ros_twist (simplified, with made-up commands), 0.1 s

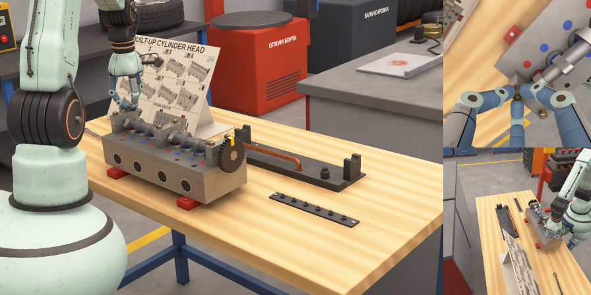R 386 149 164, 0 0 -100, -100 0 0, 9, tips 0 -12 146, 11 6 146, -11 7 146. Base. Camera -793 -885 655, 78 50 -38, 51 -86 -6

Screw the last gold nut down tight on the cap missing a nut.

twist: {linear: {x: 0.000, y: 0.000, z: 0.000}, angular: {x: 0.00, y: 0.00, z: -1.72}}
gripper: {position: 0.000}
thumb: {thumb_x: 0.000, thumb_y: 0.000, thumb_z: 0.000}
index: {index_x: 0.000, index_y: 0.000, index_z: 0.000}
middle: {middle_x: 0.000, middle_y: 0.000, middle_z: 0.000}
cmd_vel: {linear: {x: 0.000, y: 0.000}, angular: {z: 0.00}}
